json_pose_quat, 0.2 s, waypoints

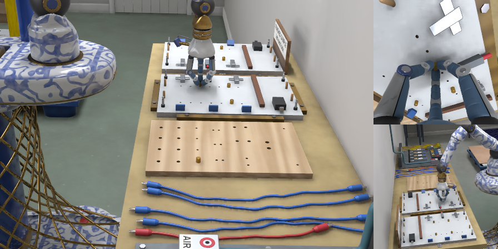R 497 121 39, 1 1 -100, 87 49 1, 6, tips 0 -12 146, 9 5 147, -10 5 147. Base. Camera 427 -1410 681, 2 88 -47, 100 -1 2
{"arm": {"position": [0.497, 0.121, 0.039], "rotation": [0.000, -0.504, -0.864, -0.006], "gripper": 0.006, "thumb": [0.000, -0.012, 0.146], "index": [0.009, 0.005, 0.147], "middle": [-0.010, 0.005, 0.147]}, "base": [0.000, 0.000, 0.000]}

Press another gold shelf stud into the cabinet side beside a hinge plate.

{"arm": {"position": [0.496, 0.121, 0.039], "gripper": 0.000, "thumb": [0.000, -0.002, 0.142], "index": [-0.005, -0.003, 0.138], "middle": [0.003, -0.002, 0.139]}}
